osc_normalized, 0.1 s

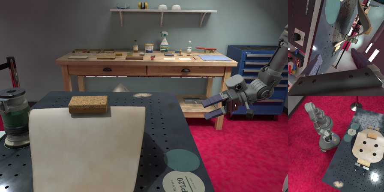R 474 78 1006, 62 67 -39, -15 60 79, 94. Camera 116 805 1366, 65 -67 -36, -71 -70 1

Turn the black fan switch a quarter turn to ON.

[-0.008, -0.057, -0.119, 0.108, 0.007, -0.034, -1.00]
